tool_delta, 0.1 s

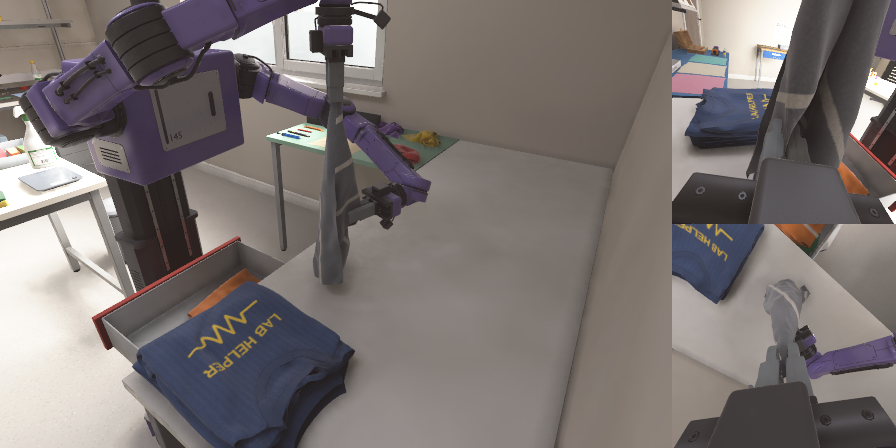R -2 154 774, 0 100 0, -20 0 98, 10. L 33 427 770, -82 7 -57, -57 -1 82, 7. Base. Camera 1416, 0 50 86, 100 0 0

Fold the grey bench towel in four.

R507501500500500507492 L504514482504488499499
